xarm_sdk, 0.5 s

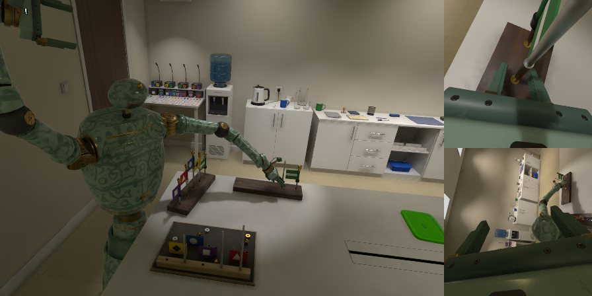R 207 -246 894, 25 95 -21, 46 -31 -84, 110. L 574 681 65, 59 40 -70, 56 -83 0, 37. Base. Camera 1088 -682 901, -53 75 -40, 80 59 3
right.set_servo_cartesian([207.4, -245.9, 894.2, -104.2, -30.5, -7.4])
right.set_gripper_position(850)
left.set_servo_cartesian([574.2, 681.4, 65.5, 179.9, -45.4, 34.4])
left.set_gripper_position(283)
base.move(0.0, 0.0, 0.0)

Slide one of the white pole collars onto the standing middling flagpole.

right.set_servo_cartesian([207.4, -246.1, 894.2, -104.2, -30.5, -7.4])
left.set_servo_cartesian([531.6, 589.9, 66.3, 180.1, -44.0, 32.0])
